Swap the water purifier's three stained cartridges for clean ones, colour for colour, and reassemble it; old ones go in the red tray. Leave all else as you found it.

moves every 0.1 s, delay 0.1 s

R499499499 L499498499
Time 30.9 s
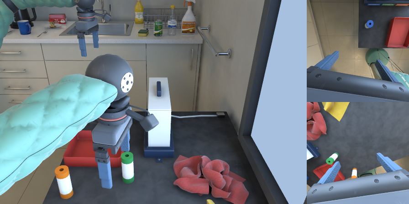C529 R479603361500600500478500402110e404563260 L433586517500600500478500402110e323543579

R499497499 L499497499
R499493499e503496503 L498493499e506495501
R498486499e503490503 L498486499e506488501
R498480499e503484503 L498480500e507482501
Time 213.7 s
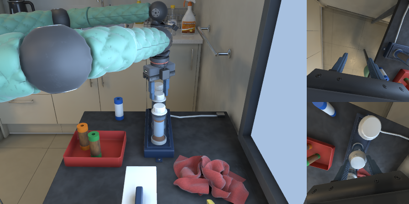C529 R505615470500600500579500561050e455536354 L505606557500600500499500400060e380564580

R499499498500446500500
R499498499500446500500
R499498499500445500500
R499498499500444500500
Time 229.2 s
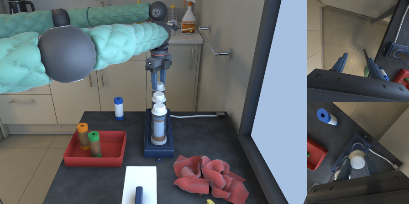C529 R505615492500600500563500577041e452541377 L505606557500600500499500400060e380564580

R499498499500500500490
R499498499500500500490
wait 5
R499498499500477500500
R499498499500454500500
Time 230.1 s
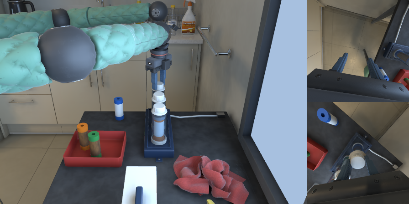C529 R505615492500600500560500580041e451541377 L505606557500600500499500400060e380564580

R499498499500445500500
R499498498500446500500
R498498498500445500500
R499498498500445500500
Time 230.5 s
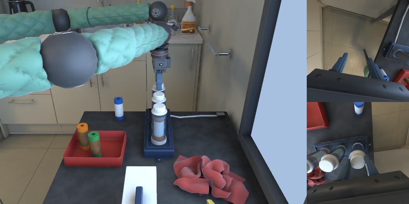C529 R505615492500600500482500598041e452544376 L505606557500600500499500400060e380564580

R499498498500445500500
R499498498500445500500
R499498498500446500500
R499498498500445500500
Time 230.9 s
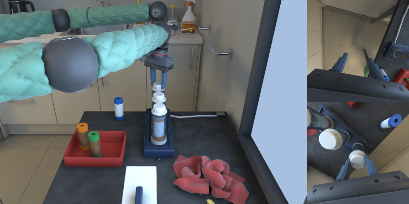C529 R505615492500600500416500554041e452546376 L505606557500600500499500400060e380564580

R499498498500444500500
R499498498500446500500
R499498498500446500500
R499498498500445500500
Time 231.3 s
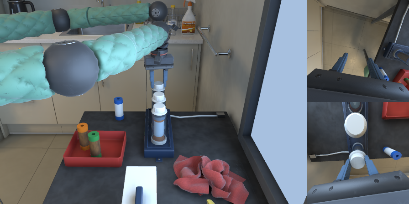C529 R505615492500600500403500474041e453548376 L505606557500600500499500400060e380564580

R499498498500444500500
R500498498500444500500
R500498498500445500500
R500498498500445500500
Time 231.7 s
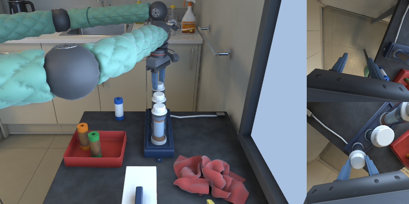C529 R505615492500600500455500411041e453550375 L505606557500600500499500400060e380564580

R500498498500445500500
R500498498500445500500
R500498498500445500500
R500498498500449500510
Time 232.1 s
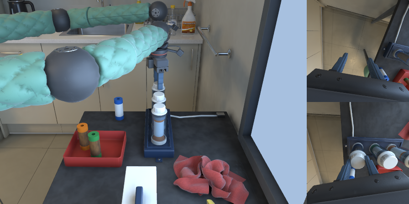C529 R505615492500600500536500407041e453551375 L505606557500600500499500400060e380564580

R500498499500468500509
R499498499
hold
R498498499500504500500
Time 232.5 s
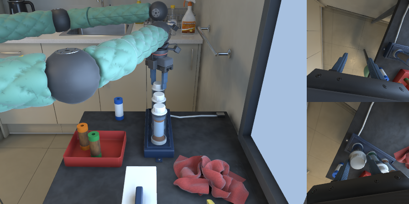C529 R505615492500600500569500427050e453552375 L505606557500600500499500400060e380564580

R499498499500523500500
R499498499500544500500e496501512
R499498499500553500500
R499497499500554500500
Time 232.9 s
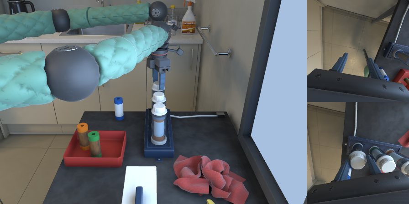C529 R505615492500600500531500405050e453551375 L505606557500600500499500400060e380564580

R499498498500555500500
R499499498500555500500
R499499498500555500500
R498498499500554500500
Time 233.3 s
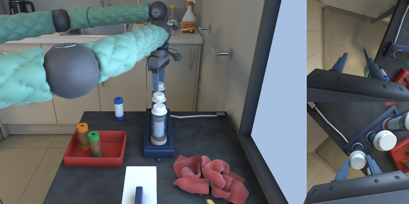C529 R505615492500600500450500414050e453549376 L505606557500600500499500400060e380565580

R498497499500554500500
R499498499500556499500
R499498499500555499500
R499498499500555500500
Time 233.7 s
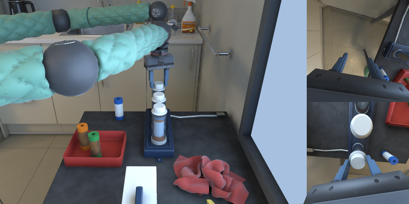C529 R505615492500600500402500478050e452548376 L505606557500600500499500400060e380565580

R499498499500556500500
R499499499500555500500
R498498499500555500500
R498498498500554499500
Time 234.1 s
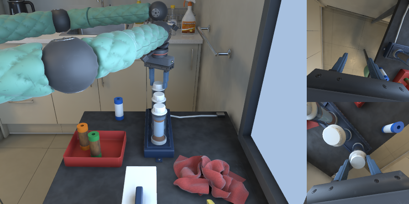C529 R505615492499600500419500558050e452546376 L505606557500600500499500400060e380565580

R499498498500554499500
R499498499500554500500
R499498499500554500500e496499514
R499498499500555500500
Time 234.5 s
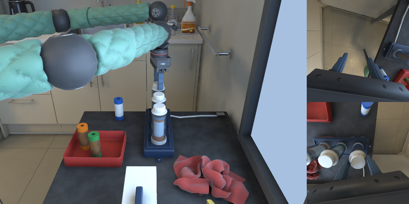C529 R505615492500600500487500599050e452545376 L505606557500600500499500400060e380565580

R499498499500556499500
R498499499500552500500
R499498499500532500500
hold
